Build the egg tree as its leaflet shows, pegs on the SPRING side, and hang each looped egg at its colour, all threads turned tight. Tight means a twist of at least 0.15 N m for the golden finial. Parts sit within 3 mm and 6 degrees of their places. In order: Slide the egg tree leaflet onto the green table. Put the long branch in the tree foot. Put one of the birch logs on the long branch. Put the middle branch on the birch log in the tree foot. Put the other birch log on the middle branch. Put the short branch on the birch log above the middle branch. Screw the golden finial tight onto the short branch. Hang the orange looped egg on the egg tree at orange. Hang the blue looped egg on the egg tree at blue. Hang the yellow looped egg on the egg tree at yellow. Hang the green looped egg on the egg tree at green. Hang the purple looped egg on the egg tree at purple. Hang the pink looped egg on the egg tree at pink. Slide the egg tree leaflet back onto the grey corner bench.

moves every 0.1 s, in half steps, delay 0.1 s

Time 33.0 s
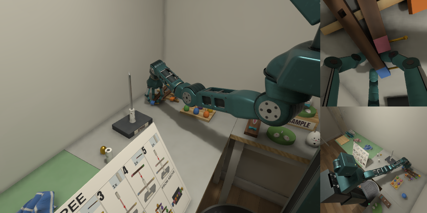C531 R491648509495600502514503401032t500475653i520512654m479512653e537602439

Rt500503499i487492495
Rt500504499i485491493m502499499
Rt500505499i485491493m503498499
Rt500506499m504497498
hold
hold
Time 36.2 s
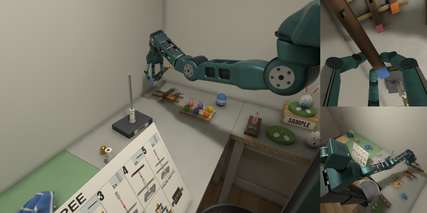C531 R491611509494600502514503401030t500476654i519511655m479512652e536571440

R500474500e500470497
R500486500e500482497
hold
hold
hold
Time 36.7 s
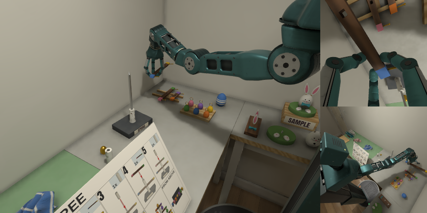C531 R491606509494600502514503401030t500476654i519511655m479512652e536565440

hold
R492488485501504499500
R482478469500506497500
R469466451498508496500
R460454440498510496500
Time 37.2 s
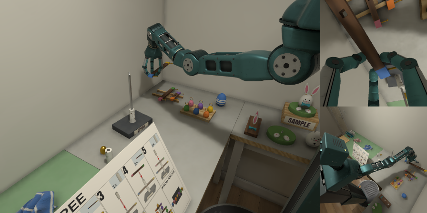C531 R488602504496600502510502401030t500476654i519511655m479512652e533565437

R454446432497512494500
R451442429497510494500
R451440429497508494500
R452442428497506494500
R451444427497504494500
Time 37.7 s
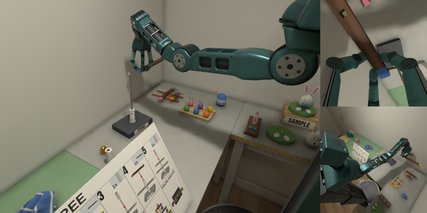C531 R476588487500600500502500400030t500476654i519511655m479512652e524558431

R451446424497504494500
R452450422498506496500
R452454419500508497500
R451460418501510499500
R452466417501510499500
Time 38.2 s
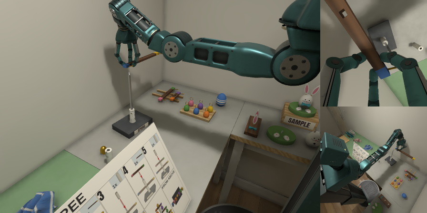C531 R463575466503600499497499400030t500476654i519511655m479512652e514545420

R453476418504512501500
R459488424506512503500
R470502444506510503500
R482510467504508501500
R492510485
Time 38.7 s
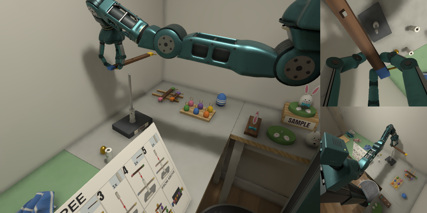C531 R453572447502600503487503401030t500476654i519511655m479512652e507537407

hold
hold
hold
R497502480
R494506459
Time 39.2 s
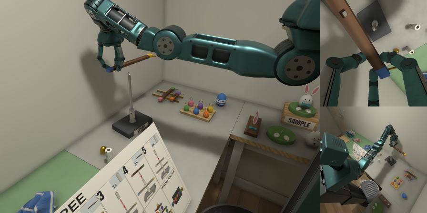C531 R452573446502600503485504401030t500476654i519511655m479512652e507538405

R491510445
R491512445
R495518462
R501524484
R501524499
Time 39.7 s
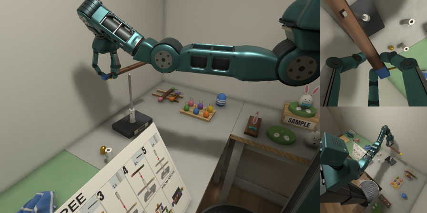C531 R450576434502600504486504401030t500476654i519511655m479512652e505546399

R501522501
R500520500
R500522500
R500526500
R501534501
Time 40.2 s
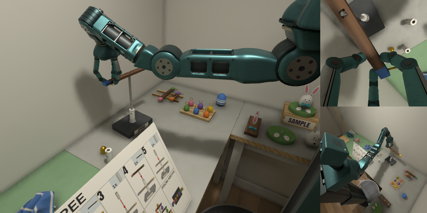C531 R450583434502600503486504401030t500476654i519511655m479512652e505551398

R500552500
R500568500
R500576500
R499578501
R501578501
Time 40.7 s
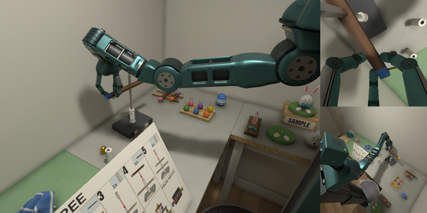C531 R450601434502600503486504401030t500476653i519511655m479512652e507564398

R501578501
R500578500
R500576500
R500562500
R500546500
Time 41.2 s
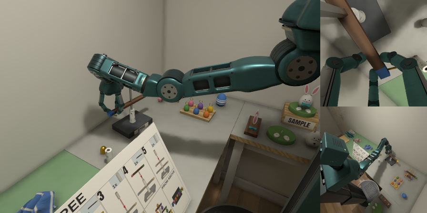C531 R450620434502600503486503401030t500477653i519511655m479512652e509571397

R500530500
R501522501
hold
hold
R500500500
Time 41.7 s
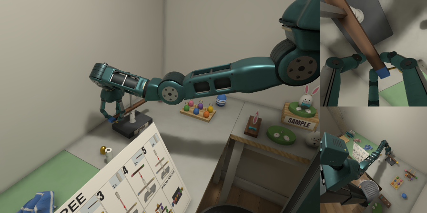C531 R450626434502600503486504401030t500477653i519511655m479512652e510573397

hold
hold
Rt500487500i509505500m491505500
Rt500488498i508504499m492505499
Rt500491497
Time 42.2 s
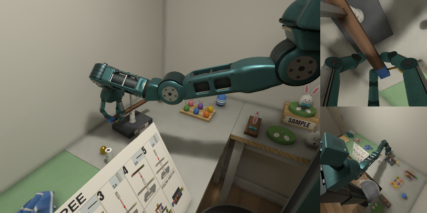C531 R450626434502600503486504401036t500472653i521512654m477514652e510573397

Rt500491499i508505499m492505500
Rt500497501m497502501
Rt500499502
Ri501501500
Rt500502500i500500499m501499500
